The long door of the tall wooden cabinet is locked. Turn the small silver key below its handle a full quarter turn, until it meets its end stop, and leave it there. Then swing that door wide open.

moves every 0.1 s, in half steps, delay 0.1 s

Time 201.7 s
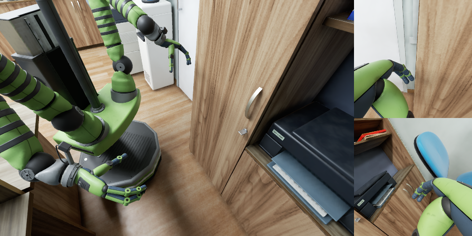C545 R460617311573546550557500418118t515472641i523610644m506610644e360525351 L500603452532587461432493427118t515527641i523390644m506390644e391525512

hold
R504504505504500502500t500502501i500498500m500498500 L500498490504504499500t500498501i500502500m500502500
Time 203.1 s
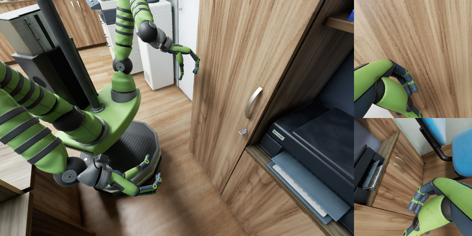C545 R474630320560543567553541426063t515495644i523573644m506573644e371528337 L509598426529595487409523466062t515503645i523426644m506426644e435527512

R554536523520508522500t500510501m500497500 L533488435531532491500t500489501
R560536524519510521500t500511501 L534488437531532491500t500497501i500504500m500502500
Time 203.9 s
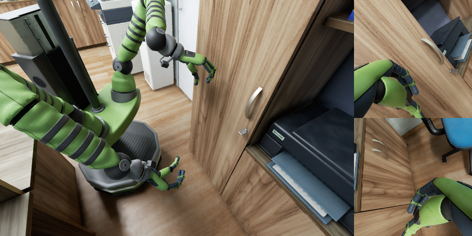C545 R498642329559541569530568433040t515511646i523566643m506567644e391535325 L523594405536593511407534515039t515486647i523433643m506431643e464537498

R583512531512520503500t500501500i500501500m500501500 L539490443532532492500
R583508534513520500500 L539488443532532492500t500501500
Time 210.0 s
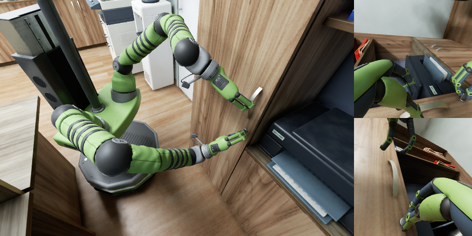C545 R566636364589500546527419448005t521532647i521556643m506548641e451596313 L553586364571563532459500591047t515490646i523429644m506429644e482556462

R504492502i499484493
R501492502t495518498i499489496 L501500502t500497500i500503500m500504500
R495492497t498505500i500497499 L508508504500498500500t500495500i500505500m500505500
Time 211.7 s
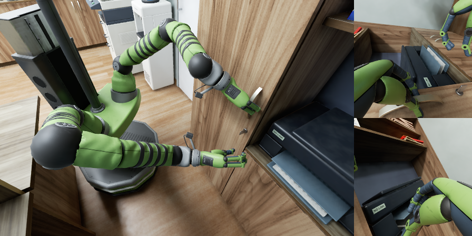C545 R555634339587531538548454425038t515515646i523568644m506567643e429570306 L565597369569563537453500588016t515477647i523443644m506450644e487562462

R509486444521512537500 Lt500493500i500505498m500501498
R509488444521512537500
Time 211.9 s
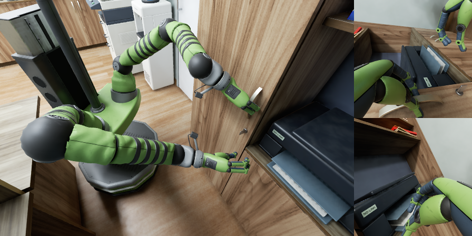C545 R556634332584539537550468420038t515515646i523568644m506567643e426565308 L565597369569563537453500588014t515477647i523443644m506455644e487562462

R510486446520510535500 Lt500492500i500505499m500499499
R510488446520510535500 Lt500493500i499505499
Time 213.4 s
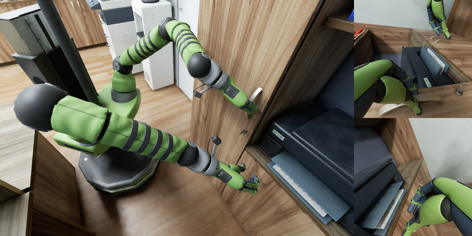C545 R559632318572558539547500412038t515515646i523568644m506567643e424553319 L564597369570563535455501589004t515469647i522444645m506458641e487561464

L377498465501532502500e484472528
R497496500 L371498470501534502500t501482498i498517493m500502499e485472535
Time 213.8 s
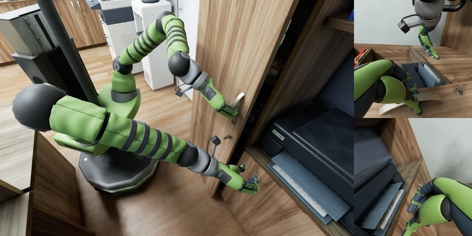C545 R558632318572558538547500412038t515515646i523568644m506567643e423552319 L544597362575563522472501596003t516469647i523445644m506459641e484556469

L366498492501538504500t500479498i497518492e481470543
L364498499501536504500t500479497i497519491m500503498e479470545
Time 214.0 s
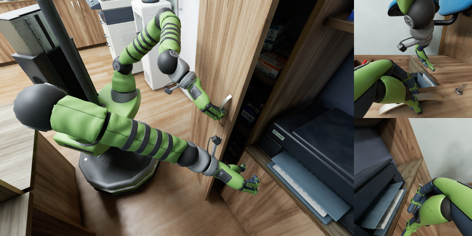C545 R559632318572558539547500412038t515515646i523568644m506567643e424553319 L533597361577563513483501598002t516469647i524444645m506459641e483553473

L364498506501536504500t500478497i496520491e479472547
L365498513501536504500e477472549
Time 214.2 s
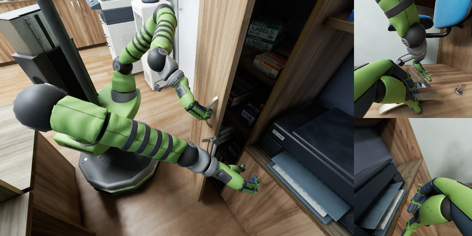C545 R559632318572558539547500412038t515515646i523568644m506567643e424553319 L522597360577563504493501600001t516468647i523444645m506459641e481551477

L368498521502538503500t500476496i496521490m499503498e476472553
L369498528502538503500e472472555
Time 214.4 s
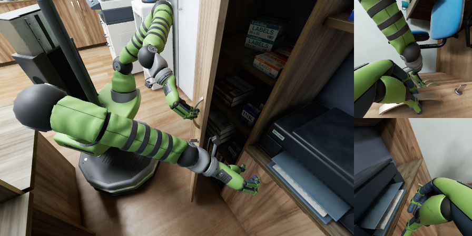C545 R559632318572558539547500412038t515515646i523568644m506567643e424553319 L510597360577564496504501600001t516468647i522445645m506459641e479548481

L369498535502538503500t500475496i498522490m499504498e469472561
L370498542501536504500e466472563
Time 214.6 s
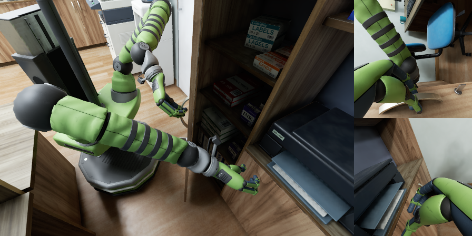C545 R559632318572558539547500412038t515515646i523568644m506567643e424553319 L499597362576564487516501599000t516467647i521445644m505459641e476545486

L372498548501536504500t500474496i497523489m500504498e462474568
R500498503 L377500554504536505500t498473495i496522489m500503498e458476572
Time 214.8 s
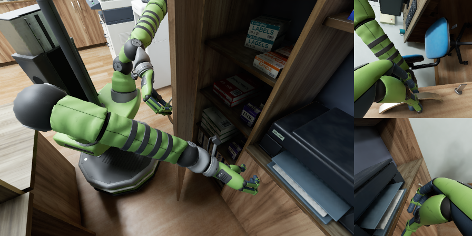C545 R559632318572558539547500412038t515515646i523568644m506567643e424553319 L488597365573565479526501596000t518466647i524445645m505461640e473543492

L382500561504538505500t498473495i496524488e454480577
L384498567502538503500e456484583
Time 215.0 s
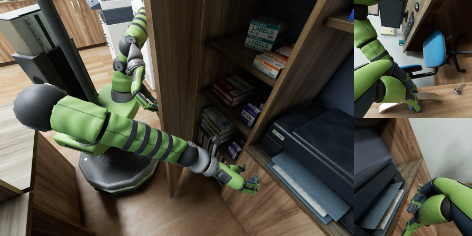C545 R559632318572558539547500412038t515515646i523568644m506567643e424553319 L477597370570565472537501593000t517465647i523445644m505461640e469540498

L388500574502536503500i496522490e469498586
L393502578505536503500e496520582
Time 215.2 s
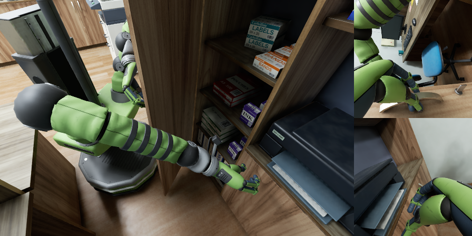C545 R559632318572558538547500412038t515515646i523568644m506567643e424553319 L467597375566566463547502588000t519465647i526445645m505462639e464538506

R497500500 L404502579505534503500e529546574
L416500574505532503500t495474495i494522489m500501500e553562563
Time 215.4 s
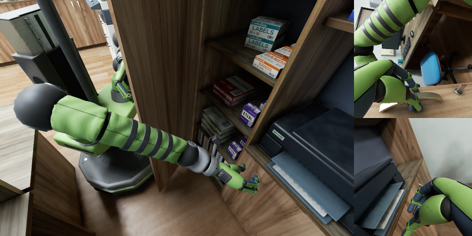C545 R559632318572558538547500412038t515515646i523568644m506567643e424553319 L458597382562566457556502583000t519465647i525445645m505463639e462539514

L431500565504528502500
L446500551506522501500i495524488
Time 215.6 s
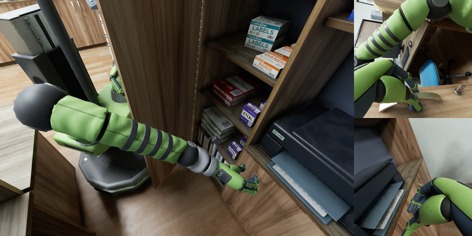C545 R559632318572558538547500412038t515515646i523568644m506567643e424553319 L452597386558567453562502579000t518465647i524444645m505462639e465544521

L462498536506516501500i497525487
L473498521
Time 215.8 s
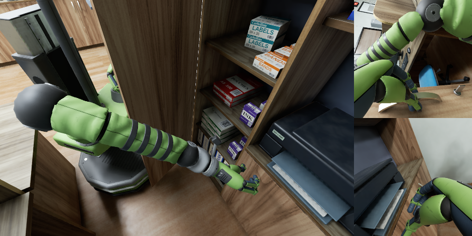C545 R559632318572558538547500412038t515515646i523568644m506567643e424553319 L446597392554567449568501573000t517464647i523444645m505462640e470549525

L485500510i495522489
hold
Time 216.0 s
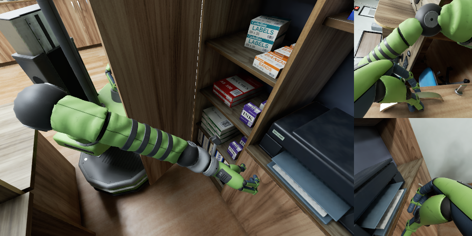C545 R559632318572558538547500412038t515515646i523568644m506567643e424553319 L445596393553567448569502572000t521465647i528445645m505463639e472552526

L494504499506502501500
hold
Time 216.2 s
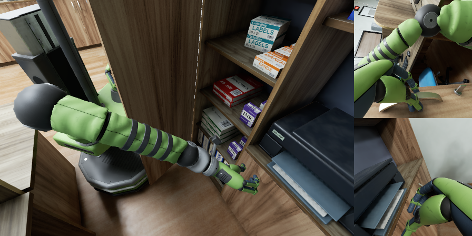C545 R559632318572558538547500412038t515515646i523568644m506567643e424553319 L444597394553567448569502572000t518464647i525444645m505463639e472552527

L494500499
Lt496482497i496516493m500501499
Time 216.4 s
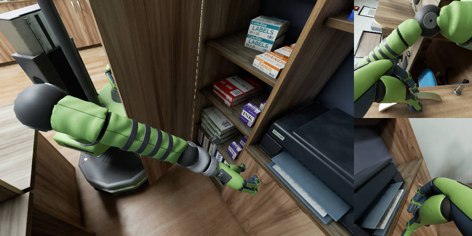C545 R559632318572558538547500412038t515515646i523568644m506567643e424553319 L444597394552568448570501572000t518464647i524444645m505463639e472552526

L492500496t499495500i499505499m500501500
L491498495t500501500i501500500m500499500
L488496494t500502500i501499500m500498500
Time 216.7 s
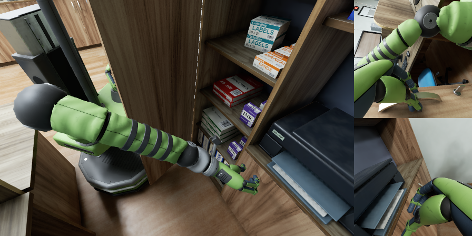C545 R559632318572558538547500412038t515515646i523568644m506567643e424553319 L444597394552568448570501572000t518464647i523444645m505462639e472552526

L488496494t500501500i501498499m500497500
L489496496t500499500i500498499m500497500
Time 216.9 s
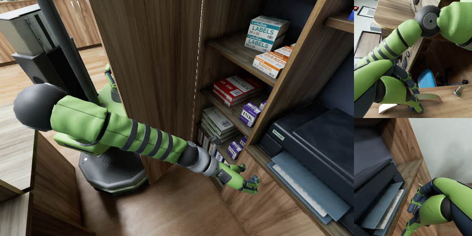C545 R558632318572558538547500412038t515515646i523568644m506567643e424553319 L443597394552568448570501572002t518469648i524443645m505462639e472552526

L489494499t499502500i500494499m500490501
L488492502t498510499i499489499m500485502
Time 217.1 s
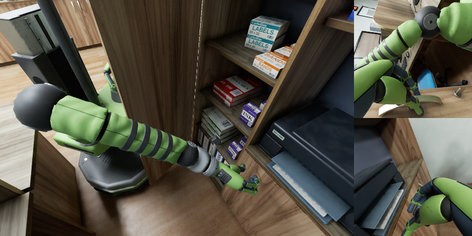C545 R558632318572558538547500412038t515515646i523568644m506567643e424553319 L443597393552568449570500571007t518473648i524442645m505460639e472551525

L488490504t497518498i499487499m500479503
L488486507t497525497i499485500m500479503
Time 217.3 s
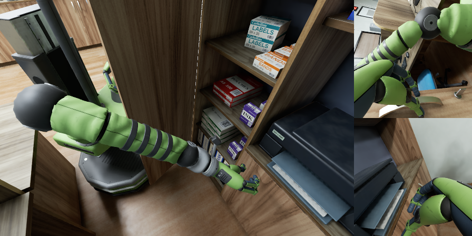C545 R559632318572558538547500412038t515515646i523568644m506567643e424553319 L442596394552568449570500571013t518475648i524439644m505455640e472551525

L487482513t499519498i500487500m501478502
L479470522t500508499i500493500m501483501
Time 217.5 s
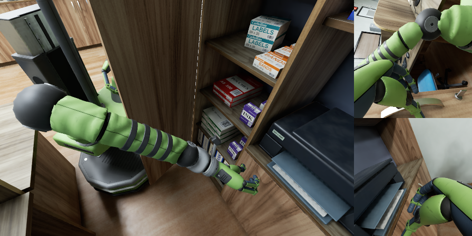C545 R558632318572558538547500412038t515515646i523568644m506567643e424553319 L441595394552568449570500571042t515490646i523428644m505439642e472551525

L472458530i500499500
L465442536t500498500
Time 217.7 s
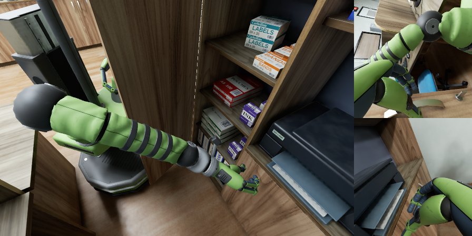C545 R558632318572558538547500412038t515515646i523568644m506567643e424553319 L440594395552568449570500571059t515499645i523421644m506429643e472552526

L461432541
L458424544
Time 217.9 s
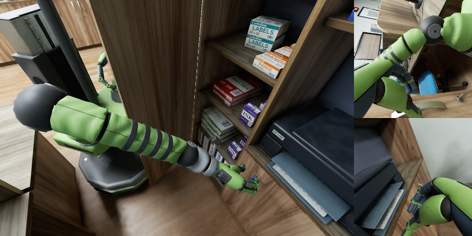C545 R559632318572558539547500412038t515515646i523568644m506567643e424553319 L437589398552568449570501571062t515498645i523421644m506422643e473553527

L460424542
L466436535
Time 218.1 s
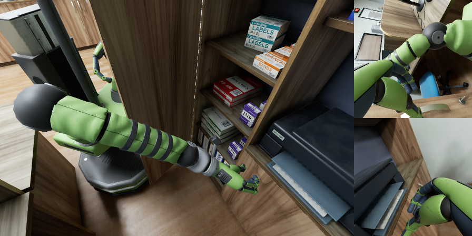C545 R559632318572558539547500412038t515515646i523568644m506567643e424553319 L433582402552568449570501571060t515497645i523422644m506422643e473554527

L474452526
L486474514
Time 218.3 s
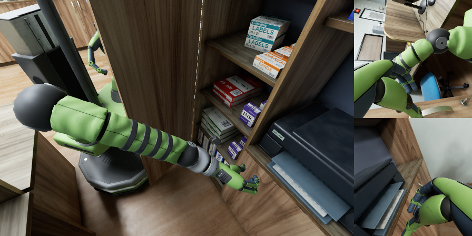C545 R559632318572558538547500412038t515515646i523568644m506567643e424553319 L430576405552568449570500571060t515497645i523422644m506422643e473553527

hold
L498498501
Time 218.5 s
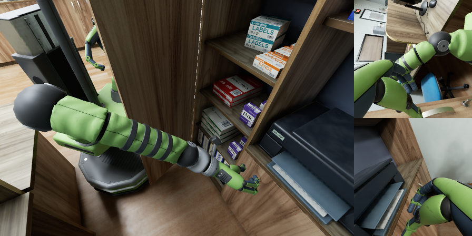C545 R559632318572558538547500412038t515515646i523568644m506567643e424553319 L428573407552568449570500571060t515497645i523422644m506422643e473553527

hold
hold
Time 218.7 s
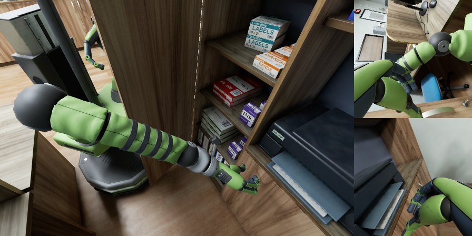C545 R559632318572558538547500412038t515515646i523568644m506567643e424553319 L428573407552568449570500571060t515497645i523422644m506422643e473553527

hold
hold
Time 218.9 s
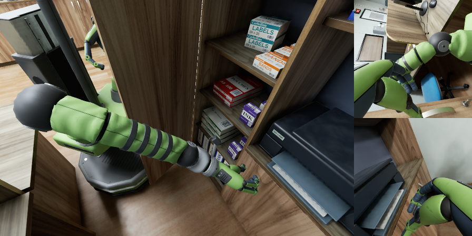C545 R559632318572558538547500412038t515515646i523568644m506567643e424553319 L428573407552568449570500571060t515497645i523422644m506422643e473553527

hold
L497500500
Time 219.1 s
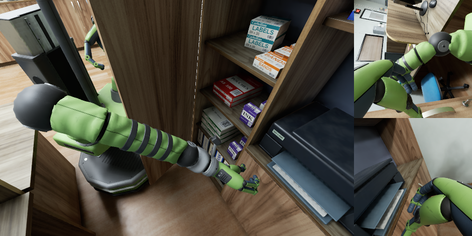C545 R559632318572558538547500412038t515515646i523568644m506567643e424553319 L429573407552568449570500571060t515497645i523422644m506422643e473553527

hold
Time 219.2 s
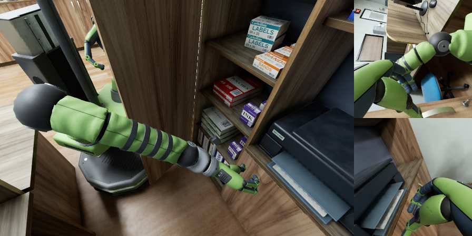C545 R558632318572558538547500412038t515515646i523568644m506567643e424553319 L429573407552568449570500571060t515497645i523422644m506422643e473553527

hold
hold
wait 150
done
